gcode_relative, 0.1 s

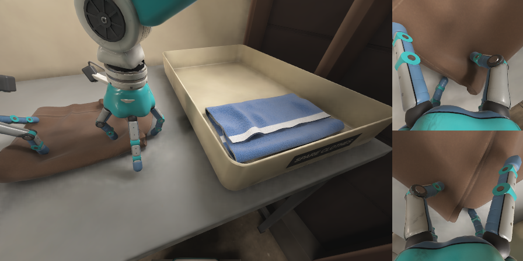R 393 138 819, 3 21 -98, 34 -92 -18, 68, tips 0 -41 123, 92 0 112, 0 40 123, -93 0 111. L 328 338 819, 14 -16 -98, 29 -94 19, 63, tips 0 39 123, 95 0 109, 0 -38 123, -95 0 109. Base. Head 0 43. Camera 159 0 1046, 73 0 -68, 0 -100 0

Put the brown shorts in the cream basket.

T1 G91 G1 X-0.2 Y0.4 Z-0.3 A0.0 B0.0 C0.0 S66.1
T1 M100 (thumb) 0.0 2.3 0.0
T1 M100 (middle) 0.0 -2.8 -0.3
T2 G91 G1 X0.4 Y-0.5 Z-0.2 A0.3 B0.0 C0.0 S61.2
T2 M100 (thumb) 0.0 -2.6 0.0
T2 M100 (middle) 0.0 2.0 0.2
